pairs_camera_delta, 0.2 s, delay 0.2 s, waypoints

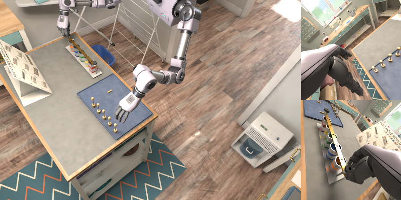R -623 -499 1691, -9 55 83, -11 82 -56, 23, tips 14 28 124, 22 67 125, 5 65 125, -11 40 62, -27 37 56. L -125 57 1168, -9 57 82, 80 -45 40, 96, tips 15 12 123, 26 -105 124, 5 -106 125, -16 -106 122, -40 -102 103. Base. Camera 1292, 9 -57 -82

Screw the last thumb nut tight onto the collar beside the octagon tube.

R: position x=+1 y=+1 z=-1 rotation rx=-2.8 ry=+14.3 rz=+21.5 grip=-15 thumb thumb_x=+2 thumb_y=+13 thumb_z=-4 index index_x=-1 index_y=-6 index_z=-1 middle middle_x=+0 middle_y=-8 middle_z=-3 ring ring_x=+0 ring_y=+0 ring_z=-3 little little_x=+0 little_y=+0 little_z=-2 | L: position x=+0 y=+0 z=+0 rotation rx=+0.0 ry=+0.0 rz=+0.0 | base forward=+0 left=-1 turn_left=+0.0
